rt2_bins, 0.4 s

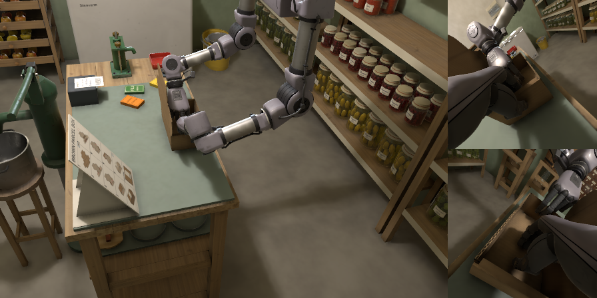R 334 -49 829, -2 -2 -100, -1 100 -2, 28, tips 16 25 124, 22 66 125, 5 68 124, -11 41 64, -27 38 58. L 334 101 858, 0 -18 -98, 2 98 -18, 3, tips 15 -42 123, 22 -60 124, 5 -60 123, -12 -43 55, -28 -40 51. Base. Camera 588 1114 1726, -26 -71 -66, -95 30 6

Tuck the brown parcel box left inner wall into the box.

0 128 128 129 128 128 128 173 128 128 128 128 128 128 128 128 128 128 128 128 128 128 128 128 129 129 77 130 129 255 128 128 128 128 128 128 128 128 128 128 128 128 128 128 128 128 128 128
